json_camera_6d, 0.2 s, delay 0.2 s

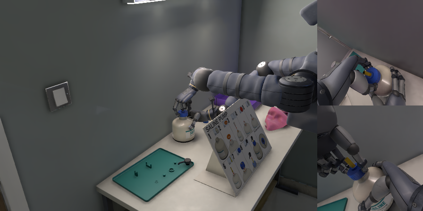R 134 96 1497, -80 56 -20, -44 -33 83, 96, tips 14 -20 119, 21 109 122, 4 109 123, -12 108 121, -28 104 102. L 130 35 1465, 6 92 40, 93 -20 31, 45, tips 16 -17 124, 24 -77 125, 6 -76 125, -10 -43 56, -22 -41 51. Base. Camera 775, -6 -92 -40
{"right": {"position": [0.134, 0.096, 1.497], "rotation": [-0.404, -0.757, -0.513, -0.439, -0.332, 0.835], "gripper": 0.096, "thumb": [0.014, -0.020, 0.119], "index": [0.021, 0.109, 0.122], "middle": [0.004, 0.109, 0.123], "ring": [-0.012, 0.108, 0.121], "little": [-0.028, 0.104, 0.102]}, "left": {"position": [0.130, 0.035, 1.465], "rotation": [-0.362, -0.349, 0.864, 0.930, -0.198, 0.310], "gripper": 0.045, "thumb": [0.016, -0.017, 0.124], "index": [0.024, -0.077, 0.125], "middle": [0.006, -0.076, 0.125], "ring": [-0.010, -0.043, 0.056], "little": [-0.022, -0.041, 0.051]}, "base": [0.000, 0.000, 0.000]}

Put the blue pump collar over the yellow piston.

{"right": {"position": [0.134, 0.096, 1.499], "rotation": [-0.406, -0.758, -0.510, -0.436, -0.330, 0.837], "gripper": 0.096, "thumb": [0.014, -0.006, 0.123], "index": [0.019, 0.098, 0.125], "middle": [0.004, 0.105, 0.123], "ring": [-0.012, 0.105, 0.122], "little": [-0.028, 0.105, 0.102]}, "left": {"position": [0.131, 0.037, 1.466], "rotation": [-0.170, -0.381, 0.909, 0.983, -0.124, 0.132], "gripper": 0.030, "thumb": [0.016, -0.037, 0.120], "index": [0.022, -0.065, 0.123], "middle": [0.007, -0.066, 0.122], "ring": [-0.011, -0.042, 0.056], "little": [-0.021, -0.041, 0.051]}, "base": [0.000, 0.000, 0.000]}
